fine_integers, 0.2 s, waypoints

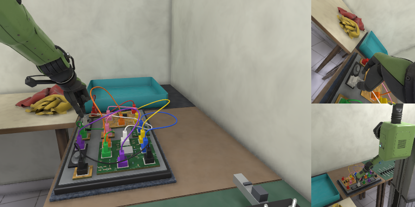R 220 -309 100, 9 -24 -97, 96 27 2, 16, tips 15 25 125, 15 69 125, 7 44 74, -10 40 66. Base. Camera -432 -649 359, 94 11 -32, 11 -99 -1
22012,-30927,10000,17623,23214,-2115,1615,1521,2502,12462,1490,6863,12541,667,4372,7390,-970,3981,6637,0,0,0

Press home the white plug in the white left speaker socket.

22216,-31429,9040,17465,23320,-2208,1632,1469,2471,12414,1469,6916,12485,663,4373,7382,-972,3980,6647,-3,0,5
